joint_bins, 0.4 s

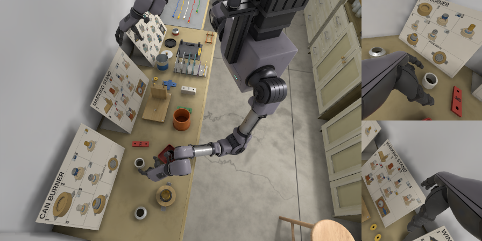R joints -15 135 127 74 -27 69, 509 -359 347, 0 0 -100, 100 0 0, 96, tips 15 -12 123, 26 105 124, 5 106 125, -16 106 122, -40 102 103. L joints 10 11 101 30 -59 48, 592 244 72, 29 -71 -64, -88 -45 11, 56, tips 15 2 125, 25 -94 126, 5 -44 74, -11 -40 66, -27 -38 59. Torso joints 696. Base. Camera 538 579 1108, -16 -45 -88, -95 31 2

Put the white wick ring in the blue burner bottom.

128 128 128 128 128 128 255 128 128 128 128 128 128 128 128 128 128 128 128 128 128 128 138 129 114 133 132 125 150 128 128 128 128 128 128 128 128 128 128 128 128 128 128 128 128 128 128 128
